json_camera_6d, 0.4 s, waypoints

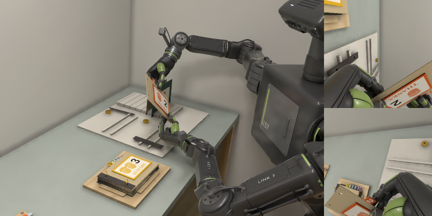R -18 -79 1256, 4 79 -61, -84 36 41, 0, tips 14 39 124, 24 53 125, 6 54 125, -10 43 56, -22 42 51. L 22 32 1231, -7 -77 63, 85 -38 -36, 0, tips 15 -39 124, 24 -53 126, 7 -54 125, -10 -40 60, -21 -40 55. Base. Camera 1528, 7 -90 -42
{"right": {"position": [-0.018, -0.079, 1.256], "rotation": [-0.540, -0.498, -0.678, -0.841, 0.359, 0.405], "gripper": 0.000, "thumb": [0.014, 0.039, 0.124], "index": [0.024, 0.053, 0.125], "middle": [0.006, 0.054, 0.125], "ring": [-0.010, 0.043, 0.056], "little": [-0.022, 0.042, 0.051]}, "left": {"position": [0.022, 0.032, 1.231], "rotation": [-0.521, -0.512, -0.683, 0.850, -0.381, -0.363], "gripper": 0.000, "thumb": [0.015, -0.039, 0.124], "index": [0.024, -0.053, 0.126], "middle": [0.007, -0.054, 0.125], "ring": [-0.010, -0.040, 0.060], "little": [-0.021, -0.040, 0.055]}, "base": [0.000, 0.000, 0.000]}

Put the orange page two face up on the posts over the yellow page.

{"right": {"position": [-0.023, -0.100, 1.276], "rotation": [-0.477, -0.482, -0.735, -0.876, 0.329, 0.353], "gripper": 0.022, "thumb": [0.014, 0.024, 0.124], "index": [0.025, 0.069, 0.125], "middle": [0.006, 0.070, 0.125], "ring": [-0.010, 0.041, 0.058], "little": [-0.022, 0.041, 0.053]}, "left": {"position": [0.019, 0.047, 1.211], "rotation": [-0.575, -0.417, -0.704, 0.798, -0.476, -0.370], "gripper": 0.001, "thumb": [0.016, -0.049, 0.122], "index": [0.022, -0.047, 0.123], "middle": [0.006, -0.051, 0.123], "ring": [-0.010, -0.041, 0.057], "little": [-0.021, -0.041, 0.052]}, "base": [0.000, 0.000, 0.000]}
